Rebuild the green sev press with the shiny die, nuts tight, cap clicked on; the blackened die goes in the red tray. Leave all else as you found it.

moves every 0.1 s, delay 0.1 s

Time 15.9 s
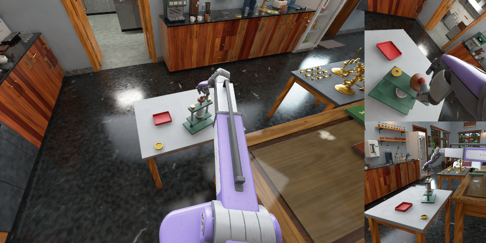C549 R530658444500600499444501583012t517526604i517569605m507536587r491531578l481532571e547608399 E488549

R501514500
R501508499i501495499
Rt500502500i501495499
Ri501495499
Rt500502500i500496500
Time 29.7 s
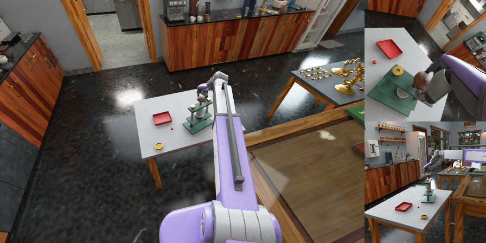C549 R530661445500600499444501583025t515516622i516577623m506534581r492530573l483531565e546612399 E488549

R501467499m500499496r500499496l501499496
R497469496m500499496r500499496l500499496
R491480490m500499496r500499496
R481495481m500499496r500499496l500500498
R470507472m500499496r500500496l500501498
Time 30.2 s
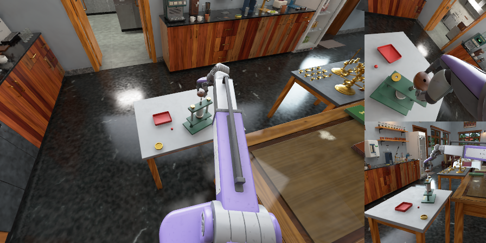C549 R527649443501600499444501583024t515515622i516577623m507532575r492528568l483530559e544602398 E488549

R463516465
R461523463m500500497r500500497
R463529464
R465533467t502517497m500501498r500500497
R467537469
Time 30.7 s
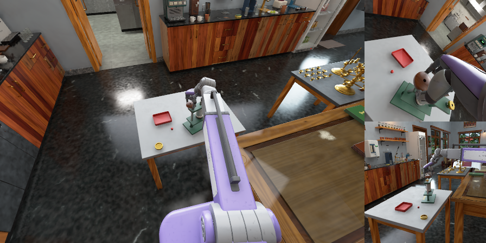C549 R509660426501600499444501583024t515515622i516577623m507532570r492528565l483531557e530610382 E488549

R469541471
R473544474
R477547477
R481550481
R485553485
